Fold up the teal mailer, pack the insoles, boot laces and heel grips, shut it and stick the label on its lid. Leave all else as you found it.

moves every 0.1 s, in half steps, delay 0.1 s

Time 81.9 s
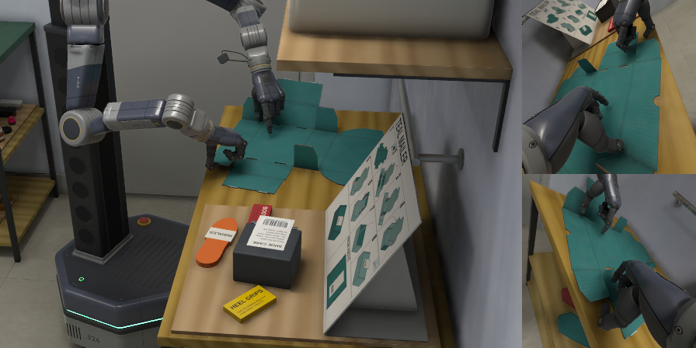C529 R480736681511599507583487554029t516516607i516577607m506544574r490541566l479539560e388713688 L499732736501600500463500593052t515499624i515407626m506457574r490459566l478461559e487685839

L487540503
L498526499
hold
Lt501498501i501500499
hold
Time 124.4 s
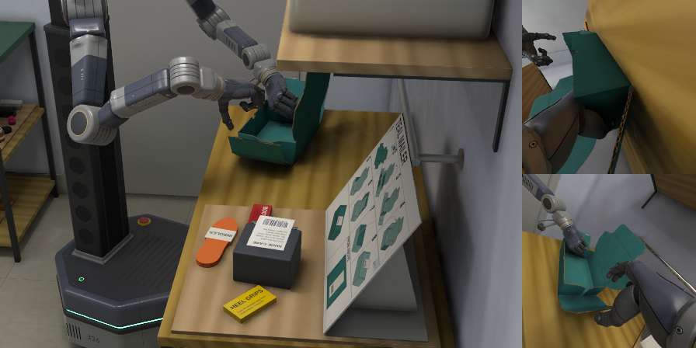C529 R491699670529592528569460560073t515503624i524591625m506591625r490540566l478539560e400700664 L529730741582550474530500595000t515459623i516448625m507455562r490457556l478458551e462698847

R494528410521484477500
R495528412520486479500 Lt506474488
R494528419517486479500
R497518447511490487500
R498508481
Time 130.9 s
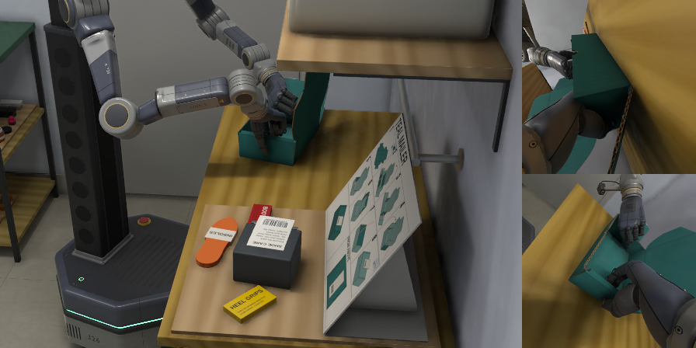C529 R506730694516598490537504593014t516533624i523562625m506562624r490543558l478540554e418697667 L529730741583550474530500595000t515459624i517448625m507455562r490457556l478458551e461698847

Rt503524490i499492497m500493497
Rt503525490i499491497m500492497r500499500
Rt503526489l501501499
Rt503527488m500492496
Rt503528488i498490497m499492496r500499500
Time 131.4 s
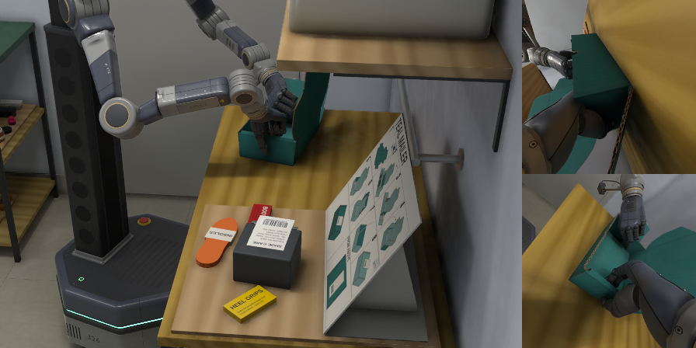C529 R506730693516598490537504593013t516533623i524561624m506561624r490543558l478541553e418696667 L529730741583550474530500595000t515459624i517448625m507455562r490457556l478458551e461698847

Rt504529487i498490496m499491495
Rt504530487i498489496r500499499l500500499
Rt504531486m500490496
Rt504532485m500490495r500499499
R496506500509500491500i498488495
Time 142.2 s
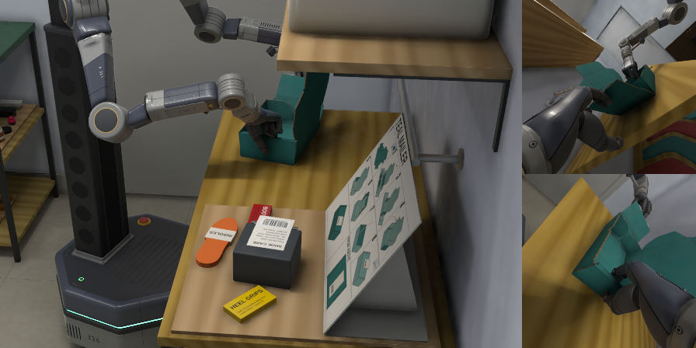C529 R506730691528595489536500593004t517544621i524562625m507563625r490541548l478542551e412699667 L531722774510571430508570571069t515495624i524411625m506411625r490460566l479461560e459700846

L485460445502512501500
L485466441502512501500e526490497
L484474438503514499500m500499500e531488496
L483484436503514499500e533492488
L482494433503514499500e531496482
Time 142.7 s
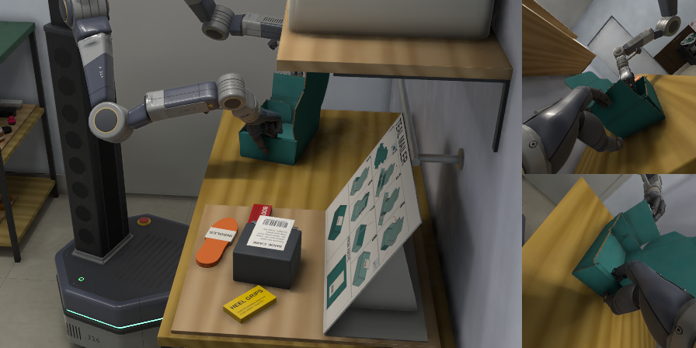C529 R506730691528595489536500593004t517544621i524562625m507563625r490541548l478542551e412699667 L527714757501573431518568572069t515496624i524412625m506411625r490460566l478461560e467698845

L480504432508510497500e529496483
L480512434513506496500i500498500e525494486
L481530444519502494500i500496500e521492488
L486548457524500492500t500496500i501500500m500503500
L493548474516500495500t500494500i500503500
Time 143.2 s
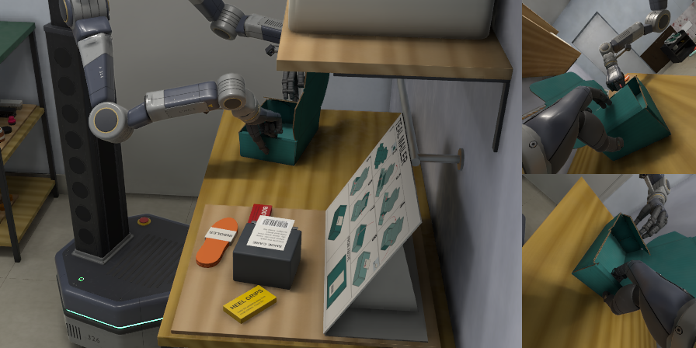C529 R506730691528595489536500593004t517544621i524562625m507563625r490541548l478542551e412699667 L522720742501582443524555580069t515495624i523411625m506411625r490460566l478461560e474696841

L497538487503500499500t501484500i500509500m500507499r500500497l500500498
L500526496503500499500t501477498i499512499m500510498l501500497
L500520496511500496500t501486500i499508500m500506500r500500497
L497520492515500496500t501496500i500504500m500499500r500500497l501499497
L496518491516500495500t501501501i500501500m500496501r500499498
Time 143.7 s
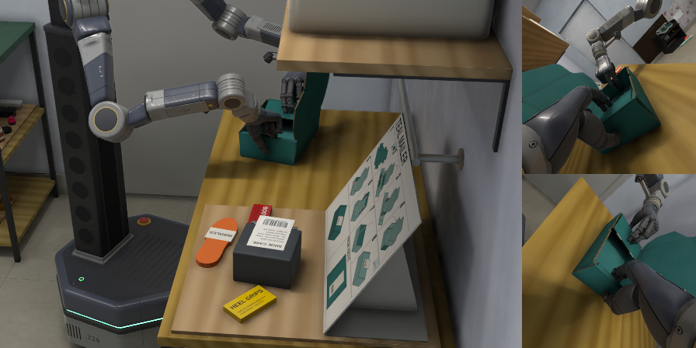C529 R506730691528595489537500593004t516544621i524562625m507563625r490541548l478542551e412699667 L522726741503586449525549584051t515485624i523418625m506420624r490460563l479461557e475696840

L497518492518502496500r500499499l500500499
L499518493518502496500l500500501e525478504
L500514496518500496500t502494500i500504500m500505500r500500501
L500510500519500494500
L499508502519500494500t501493499
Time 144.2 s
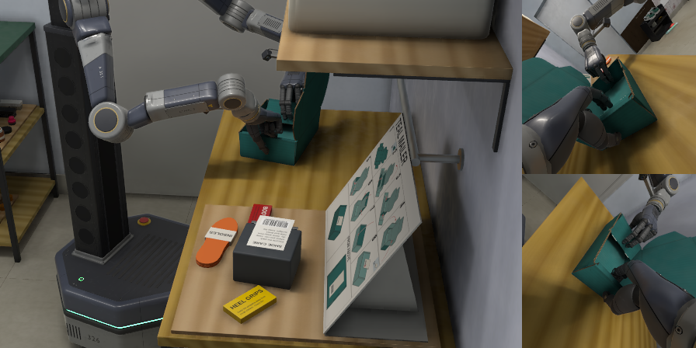C529 R506730691528595489536500593004t516544621i524562625m507563625r490541548l478542551e412699667 L522728741508594466528531591048t515484624i523422625m506420625r490459562l479460556e482689841

L499508502518500496500t501493499i500503500m500504499
L499508502518500496500i500503500
L499506502516500495500t501495500i500503500m500503500
L499506502516500495500t501495500i500503500m500503500
L501504503518500496500
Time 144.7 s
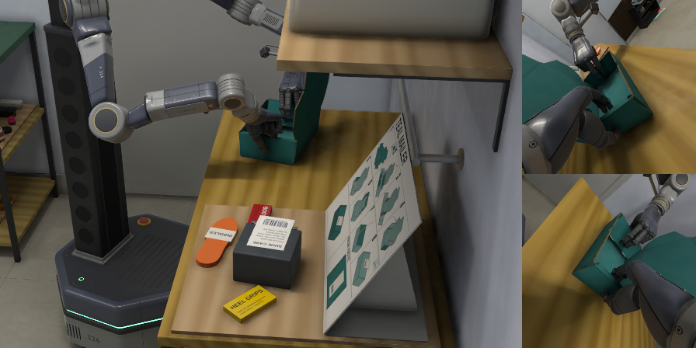C529 R506730691528595489536500593004t516544621i524562625m507563625r490541548l478542551e412699667 L522729742512597480529516594040t515480624i523426625m506424624r490459562l479460556e486684841

L501504503518500496500t500495499i501503500m500503500
L500504504516500495500t500494499i501503500m500503500e525470495
L500504504516500495500t500496499
L500504504515500496500t500496500i500503500m500502500
L501504503510500498500m500502500
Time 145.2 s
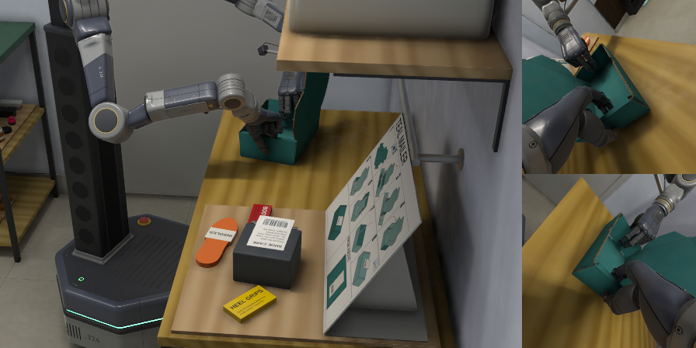C529 R506730691528595489536500593004t516544621i524562625m507563625r490541548l478542551e412700667 L523730743517598495529500596031t515475623i524429624m506428624r490459562l479460556e493677840

hold
L500502504t500496499i500503500m500502500
Lt501495499i500503500m500502500
Lt501493499i500504500m500503500
Lt501492499i500504500m500503500
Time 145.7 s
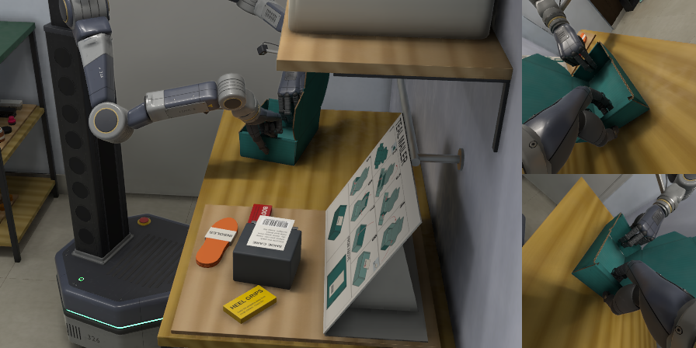C529 R506730691528595489536500593004t516544621i524562625m507563625r490541548l478542551e412700667 L523730743518598497529497596027t515473624i523432625m506431624r490459562l479460556e494676839

Lt501491498i500505499m500504499r500500499l500500499
Lt501489498i500506499m500504499
Lt501488497i499507499m500505499
Lt501487497
Lt501485496i499507499m500505499r500500499
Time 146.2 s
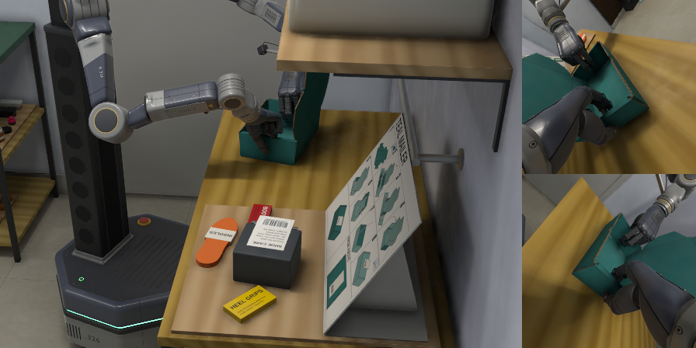C529 R506730691528595489536500593004t516544621i524562625m507563625r490541548l478542551e412700667 L523730743518598498529497596021t515471624i523435625m506435624r490459561l478460556e494675839

Lt501484495i500507498m500505498l501500499
Lt502482495i500508498m500505498
Lt502481494m500506498r500499499
Lt502480494i499509497
Lt502480493l500499499
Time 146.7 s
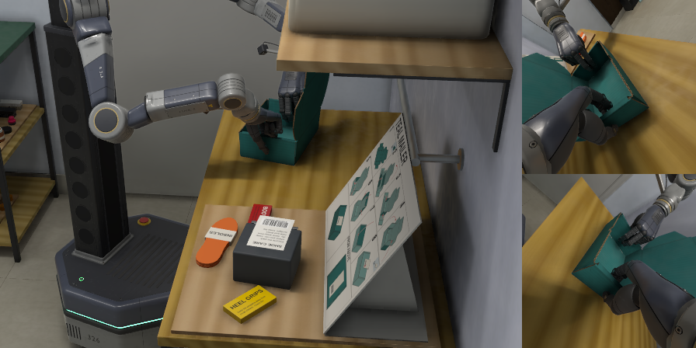C529 R506730691528595489536500593004t516544621i524562625m507563625r490541548l478542551e412700667 L523730743518598498529497596018t515470624i524437625m506437624r490458560l479460555e494675839

Lt502479493i498509497m500506498
Lt502478492i498510497m499507497r500500499
Lt503477492
Lt503476491i499511497m499508497l500500499
Lt503475491r499500499
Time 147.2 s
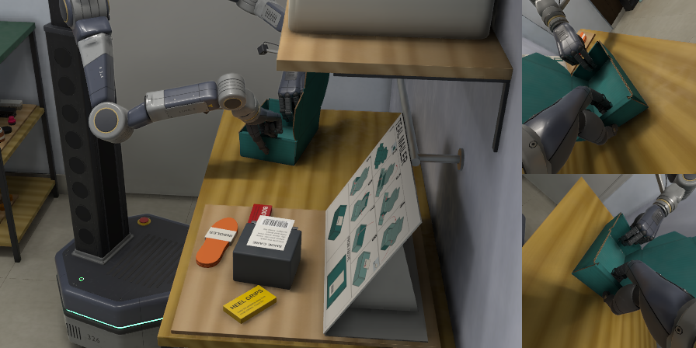C529 R506730691528595489536500593004t516544621i524562625m507563625r490541548l478542551e412700667 L523730744518598498529497596016t515469624i523438625m506438624r490458559l479459554e494676839

L499500497500500500500t503474490i499511496m500508497
Lt503473489
Lt503472489i498511496r500499499l500500499
Lt504472488m500508496
Lt504471487i498511496
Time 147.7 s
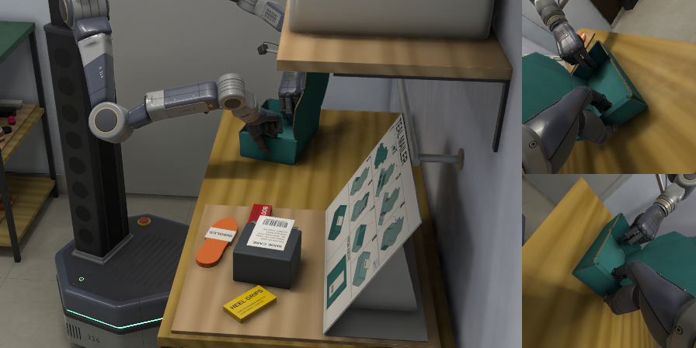C529 R506730691528595489536500593004t516544621i524562625m507563625r490541548l478542551e412700667 L523730744518598498529496596013t515468623i523440624m506440623r490457558l478459552e494675839

Lt504470487m500508496r500500499
Lt504470486
L496498496490500497500t504469485i499511495m499508496l500499499
L495496497478500491500t504468485m499508496
L494496499471502487500r500500499
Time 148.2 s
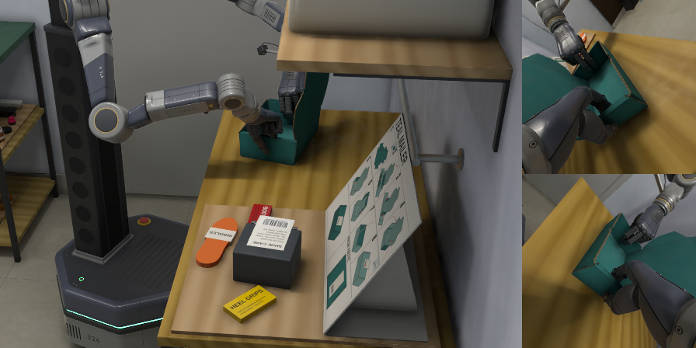C529 R506730691528595489536500593004t516544621i524562625m507563625r490541548l478542551e412700667 L523730744521597492529501596009t515466623i523442623m506442623r490457557l478458551e491678842

L494494499470502485500i498510496
L494492499466500492500
L496490498462500504500
L498490499461500512500
L500490500461500512500i499506497
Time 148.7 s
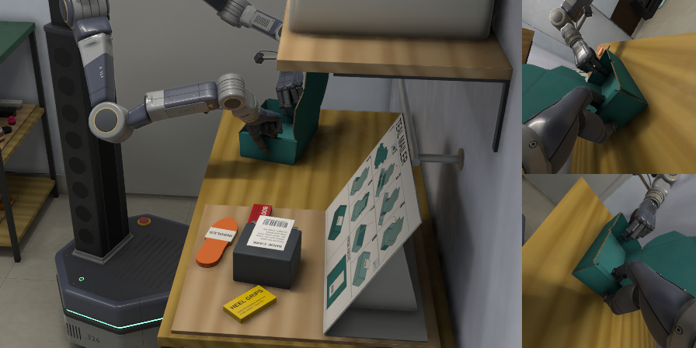C529 R506730691528595489536500593004t516544621i524562625m507563625r490541548l478542551e412700667 L523730745525591468530524592005t516465622i523445623m506443622r490456556l478458551e478688847

L500490500463500511500e455542486
L500490500465500512500t503471486m500507496e463536484
L501490498469500509500t503473487i499507497m500510495e470530480
R496522507494498508500 L499492497474500507500i499508497e478524482
L497492496482500504500m499511494
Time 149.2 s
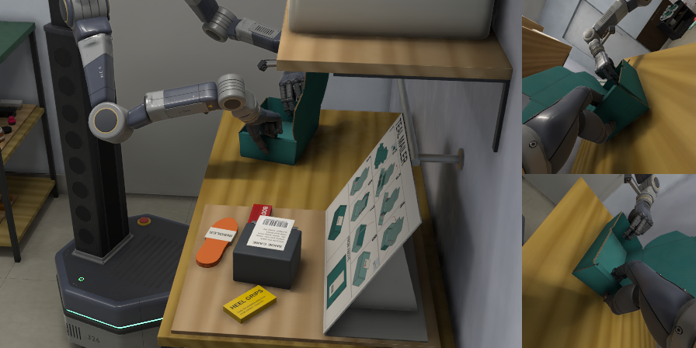C529 R506730691528595489537500593004t516544621i524563625m507563625r490541548l478542551e412700667 L524729745517580442526553580006t514463622i523443623m506440624r490457556l478458551e465699843

R496522507 L497490496487500503500
L496488496493502501500
L496490494498502499500
L496496494509506500500
L498504495521510504500
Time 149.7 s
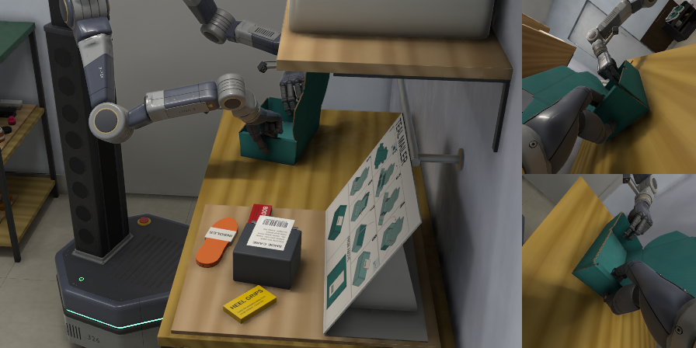C529 R506730691528595489537500593004t516544621i524563625m507563625r490541548l478542551e412700667 L524729746517580443525553581006t514463622i523443623m505440624r490457556l478458551e465700843

L497506492529508501500t506473487m500512493
L496504491532504494500
L494506490534502490500t505471487i498513496m500516493e549452509
L495512488534502490500e555448503
L493518487536502491500i497515495m499517492
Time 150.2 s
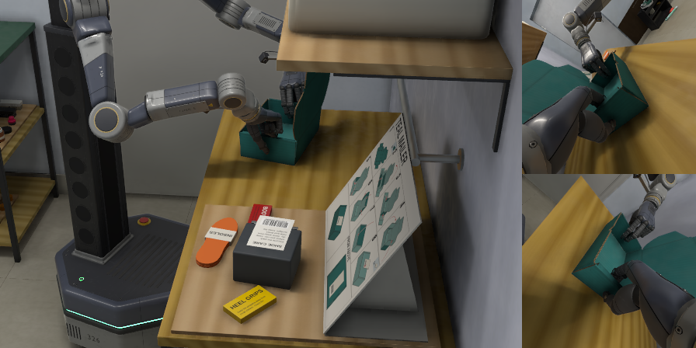C529 R506730691528595489537501593004t516544621i524562625m507563625r490541548l478542551e412699667 L524730746519592466529527592004t515461622i524442624m507441624r490458553l478458551e477689846

L492524489538502490500t504469484i497516493m498516493
L494528490538502490500
L495532493538502492500
L496532496527502496500
hold
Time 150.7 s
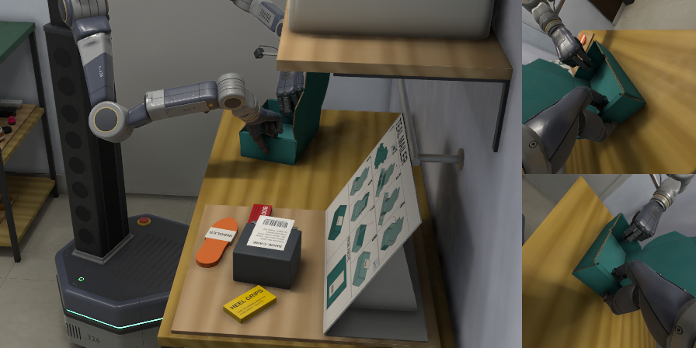C529 R506730691528595489537500593004t516544621i524563625m507563625r490541548l478542551e412699667 L524731744529596496531494595003t515464623i524446623m507446622r490457556l478458551e493674842

L499524502503500504500e501502498
L498516504497500505500
L498514504496502503500
hold
hold
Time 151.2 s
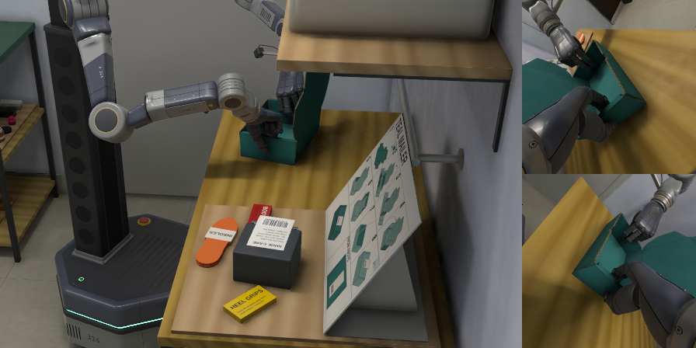C529 R506730691528595489537500593004t516544621i524563625m507563625r490541548l478542551e412700667 L524730745528596495531496595003t515464623i524446623m507446622r490457556l478458551e493674843

R496520507498496508500t502514493i498489497m499490496r500501503 L496520500497500505500
R496520509500496509500t500503498i500497499m500497499r500500501 L494524499496500509500
R496518512501496507500t500499500i500501500m500501500r499500500
R496516512501496507500t500499500i500503500m500503500r500500501
R496516512t500499500i500505500m500505500r500500501 L494524499501502503500
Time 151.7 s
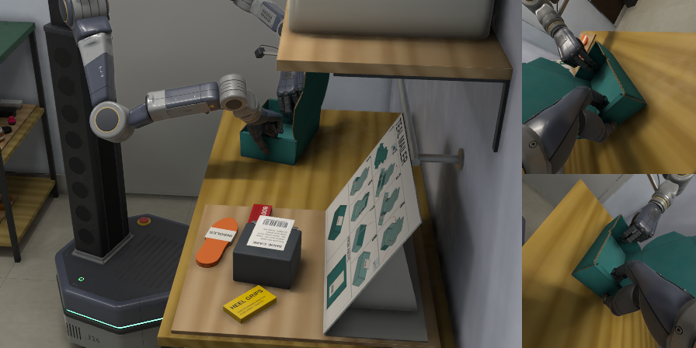C529 R506730692527596491536499593008t516540621i524563625m507563625r490541547l478542551e413699667 L524730744526596492530500595003t514464623i524447623m507446622r490457556l478458551e491675843

Rt500494500i500506500m500506500r500499501l500500501
Rt500486501i500506500m500505500r499500509l501498504
R496510509t500483502i500503500r499501514l501497504 Lt504473489i497509497m499508497
R496482509t499488502r499502518l501499503 L494520499t501490497i499503499m499503499
R501450503t499495502m499500501r499502517l501498503 L494516499t500501500i500499500m500499500
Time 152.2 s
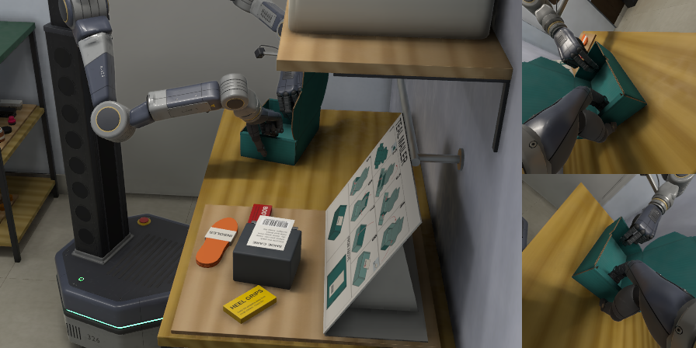C529 R505729694525597492535499594032t516524623i524570625m507570625r490540559l478540555e414699667 L524730744526596492530500595004t514465623i523446623m507446622r490457556l478458551e491676843

R499424497i500500501r500500506l501499503 L494512499t500502500i501498500m500498500
R496422498t500504501i500498501m499497501r500500503l501499505 L493508501t501502500i501496500m501496500
R496428498503508504500i500496500m500496500r500499500 L496504500t501503499i501495500m501495500
R497438496508516506500t501510498m500495498r500500499l500501501 Lt502510500i501488501m500489502r500500504l501502502
R499452493512522508500t500502499i500499499m500499499r500499500l500501500e509480487 Lt502511501i500489502m500489503r500503507l500501503
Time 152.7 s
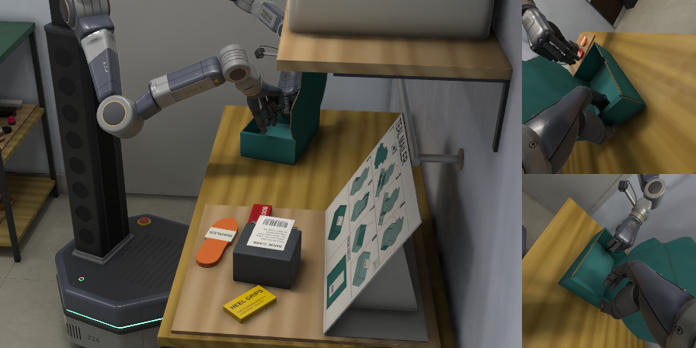C529 R505711693523597492538499592027t515526625i524567625m506567626r490540566l479539560e418693663 L523731744525597492531500595013t513470623i525442623m507441622r490457555l478458551e491676843

R500466491513528509500i500499500m500499500e505486489 L499498502t501508501i499491502m499491503r500504509l500501504
R500474491514530512500t499497501m500501501 L499472502t500502500i499495501r500502509l501501503
R500474491514530512500 L499440502t500499500r500500509l502502504e515468505
R498472490514530512500 L500422500t500498500m500499500r500500504e520456505
R496472491515530510500r500501500 L497422501t500495500i500503500m500503500r500500501l500500504
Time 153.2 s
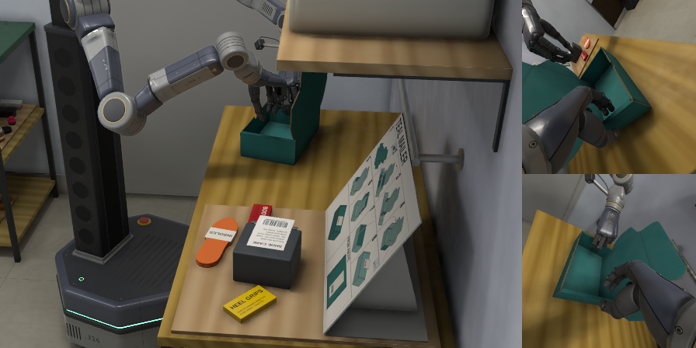C529 R505701691510599501564492576024t515527625i524566625m506567625r490540566l479539559e420690660 L523720744525597492531500595032t515478624i524430625m507431625r490460568l479461557e494670844

R497474492515532510500 L499428502498494504500t501491499i499504500m500504499r500500498l500500501
R498474490514532512500 L501438503498484508500t500498500i500502500m500503500l500500501
R498474490513530511500 L504454506497476514500t500492498i499503499m500504499
R498474490513530511500 L505466507495472518500t501482495i499509498m499509497r500500497l500499498
R498472490514530512500 L505472507495470518500t500498500i500501500m500501500r500500499l500500501e500486509
